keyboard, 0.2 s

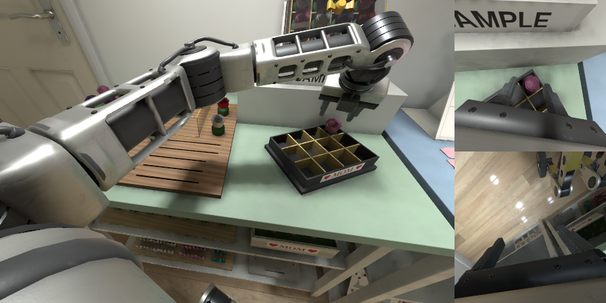R 401 252 -122, 0 100 0, -85 0 53, 110. L 282 248 417, 22 87 45, 90 0 -43, 54. Base. Head 32 42. Camera 345, 0 68 74, 100 0 0

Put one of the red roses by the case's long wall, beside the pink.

L> a33 r15 w2 e5
